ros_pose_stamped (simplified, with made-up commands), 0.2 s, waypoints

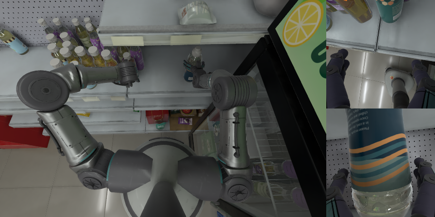R 526 -110 133, 90 10 -42, -10 100 2, 82, tips 0 -47 96, 8 46 97, -8 47 97. L 381 189 157, 40 26 -88, 18 -96 -20, 79, tips 0 46 96, 8 -45 98, -8 -45 98. Camera 38 5 684, 39 3 -92, 8 -100 0
right_pose: {position: {x: 0.5260, y: -0.1101, z: 0.1327}, orientation: {x: -0.035, y: 0.842, z: 0.035, w: 0.537}}
right_gripper: {position: 0.0823}
right_thumb: {thumb_x: 0.0000, thumb_y: -0.0472, thumb_z: 0.0958}
right_index: {index_x: 0.0076, index_y: 0.0458, index_z: 0.0970}
right_middle: {middle_x: -0.0076, middle_y: 0.0470, middle_z: 0.0970}
left_pose: {position: {x: 0.3810, y: 0.1888, z: 0.1565}, orientation: {x: -0.967, y: -0.065, z: -0.217, w: 0.118}}
left_gripper: {position: 0.0792}
left_thumb: {thumb_x: 0.0000, thumb_y: 0.0456, thumb_z: 0.0964}
left_index: {index_x: 0.0076, index_y: -0.0449, index_z: 0.0975}
left_middle: {middle_x: -0.0076, middle_y: -0.0449, middle_z: 0.0975}

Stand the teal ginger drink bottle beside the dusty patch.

right_pose: {position: {x: 0.5154, y: -0.1109, z: 0.1373}, orientation: {x: -0.035, y: 0.843, z: 0.035, w: 0.536}}
right_gripper: {position: 0.0832}
right_thumb: {thumb_x: 0.0000, thumb_y: -0.0502, thumb_z: 0.0958}
right_index: {index_x: 0.0076, index_y: 0.0491, index_z: 0.0972}
right_middle: {middle_x: -0.0076, middle_y: 0.0491, middle_z: 0.0972}
left_pose: {position: {x: 0.4016, y: 0.1977, z: 0.1447}, orientation: {x: -0.945, y: -0.079, z: -0.291, w: 0.129}}
left_gripper: {position: 0.0816}
left_thumb: {thumb_x: 0.0000, thumb_y: 0.0468, thumb_z: 0.0958}
left_index: {index_x: 0.0076, index_y: -0.0462, index_z: 0.0970}
left_middle: {middle_x: -0.0076, middle_y: -0.0462, middle_z: 0.0970}
